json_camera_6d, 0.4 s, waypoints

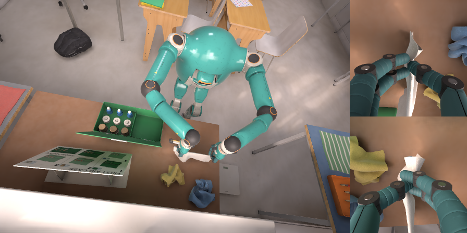R 27 187 905, -19 41 89, 14 -89 44, 0, tips 0 -1 142, 12 -4 144, -12 6 144. L 211 221 927, -19 42 89, -13 89 -44, 0, tips 0 7 143, 12 -7 145, -12 -5 144. Base. Camera 1028, 18 -43 -89
{"right": {"position": [0.027, 0.187, 0.905], "rotation": [-0.971, -0.207, -0.117, 0.136, -0.888, 0.439], "gripper": 0.000, "thumb": [0.000, -0.001, 0.142], "index": [0.012, -0.004, 0.144], "middle": [-0.012, 0.006, 0.144]}, "left": {"position": [0.211, 0.221, 0.927], "rotation": [0.974, 0.198, 0.111, -0.130, 0.887, -0.443], "gripper": 0.000, "thumb": [0.000, 0.007, 0.143], "index": [0.012, -0.007, 0.145], "middle": [-0.012, -0.005, 0.144]}, "base": [0.000, 0.000, 0.000]}

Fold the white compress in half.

{"right": {"position": [0.022, 0.205, 0.916], "rotation": [-0.972, -0.206, -0.114, 0.117, -0.842, 0.527], "gripper": 0.000, "thumb": [0.000, 0.015, 0.132], "index": [0.012, -0.019, 0.135], "middle": [-0.012, -0.004, 0.139]}, "left": {"position": [0.207, 0.239, 0.939], "rotation": [0.974, 0.199, 0.108, -0.113, 0.840, -0.531], "gripper": 0.000, "thumb": [0.000, -0.011, 0.133], "index": [0.012, 0.009, 0.137], "middle": [-0.012, 0.008, 0.138]}, "base": [0.000, 0.000, 0.000]}
